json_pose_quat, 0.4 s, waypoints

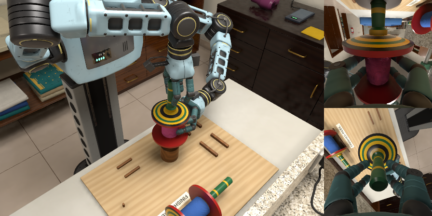R 429 16 284, -1 2 -100, -90 43 2, 32, tips 18 -24 131, 19 24 131, -19 24 131, -19 -24 131. L 419 8 171, 8 -100 0, 100 8 0, 47, tips 19 32 130, 19 -32 131, -19 -32 131, -19 32 131. Base. Camera 831 -404 769, -55 49 -68, 66 75 1
{"right": {"position": [0.429, 0.016, 0.284], "rotation": [0.001, -0.534, 0.845, 0.010], "gripper": 0.032, "thumb": [0.018, -0.024, 0.131], "index": [0.019, 0.024, 0.131], "middle": [-0.019, 0.024, 0.131], "ring": [-0.019, -0.024, 0.131]}, "left": {"position": [0.419, 0.008, 0.171], "rotation": [0.520, 0.479, 0.521, -0.478], "gripper": 0.047, "thumb": [0.019, 0.032, 0.130], "index": [0.019, -0.032, 0.131], "middle": [-0.019, -0.032, 0.131], "ring": [-0.019, 0.032, 0.131]}, "base": [0.000, 0.000, 0.000]}

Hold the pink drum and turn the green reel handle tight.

{"right": {"position": [0.410, 0.015, 0.284], "rotation": [0.001, -0.907, 0.422, 0.007]}, "left": {"rotation": [0.519, 0.478, 0.522, -0.479], "gripper": 0.032, "thumb": [0.019, 0.012, 0.126], "index": [0.019, 0.001, 0.119], "middle": [-0.019, 0.001, 0.119], "ring": [-0.019, -0.001, 0.119]}}
